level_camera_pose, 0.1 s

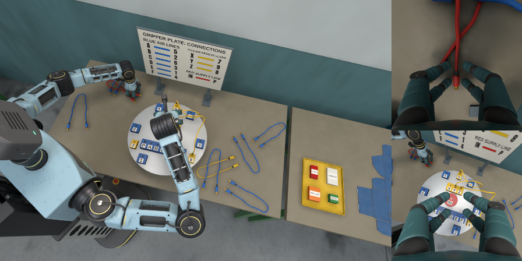R -52 776 409, 0 82 58, 99 -8 11, 23, tips 19 -20 131, 19 20 131, -19 20 131, -19 -20 131. L -289 1142 755, 0 100 1, 24 -1 97, 19, tips 18 18 131, 19 -18 131, -19 -18 131, -19 17 131. Base. Camera 1939, 6 91 41, 100 -7 0
R487694352500582558599492511023t500500500i500500500m500500500r500500500 L428785439500600501524499597019t500500500i500500500m500500500r500500500 B500500500

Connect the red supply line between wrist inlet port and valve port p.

Ri500499500 L426786439500600500524500597019
